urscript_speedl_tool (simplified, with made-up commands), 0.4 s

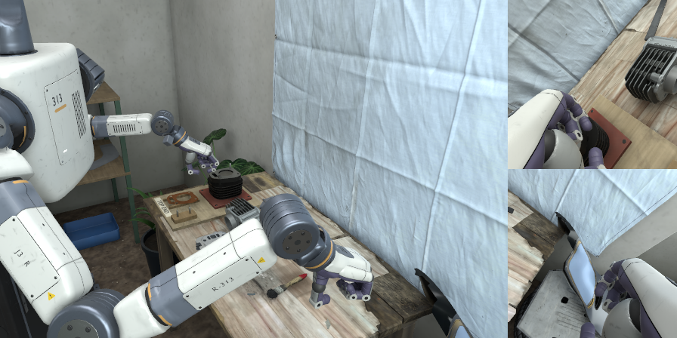R 146 510 553, 4 100 1, 91 -5 41, 22, tips 16 21 107, 17 73 108, 6 44 74, -10 40 66, -22 39 60. L -174 618 1275, 9 100 0, -99 9 -12, 13, tips 17 -27 106, 17 -67 108, 6 -44 74, -9 -40 66, -21 -39 60. Base. Camera 764, 0 42 91, 100 0 0

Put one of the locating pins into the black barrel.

right: speedl(in_tool([0.000, 0.000, 0.000, 0.00, 0.00, 0.00]), a=5)
right: rq_move(195)
right: set_thumb([0.000, 0.000, 0.000])
right: set_index([0.000, 0.000, 0.000])
right: set_middle([0.000, 0.000, 0.000])
right: set_ring([0.000, 0.000, 0.000])
right: set_little([0.000, 0.000, 0.000])
left: speedl(in_tool([0.035, 0.030, -0.002, 0.03, 0.07, 0.70]), a=5)
left: rq_move(221)
left: set_thumb([0.000, 0.000, 0.000])
left: set_index([0.000, 0.000, 0.000])
left: set_middle([0.000, 0.000, 0.000])
left: set_ring([0.000, 0.000, 0.000])
left: set_little([0.000, 0.000, 0.000])
set_base([0.000, 0.000, 0.000])
